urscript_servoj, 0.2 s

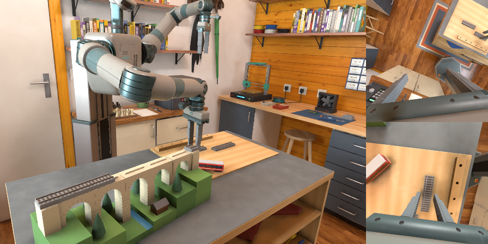R joints 79 35 -94 112 -102 83 23, 525 -131 40, -1 0 -100, -82 57 1, 43. L joints -5 124 30 119 -50 92 -140, 388 401 435, 0 0 -100, 0 -100 0, 128. Torso joints 778. Base. Camera 835 -1153 470, -32 90 -29, 94 35 4
servoj([1.3749, 0.6173, -1.6465, 1.9626, -1.7805, 1.4499, 0.3959]) # right
rq_move(169) # right
servoj([-0.0878, 2.1584, 0.5274, 2.0707, -0.8668, 1.6118, -2.4419]) # left
rq_move(0) # left
set_torso([0.778])
set_base([0.000, 0.000, 0.0000])

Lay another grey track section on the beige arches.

servoj([1.3654, 0.6133, -1.6581, 1.9607, -1.8014, 1.4453, 0.4021]) # right
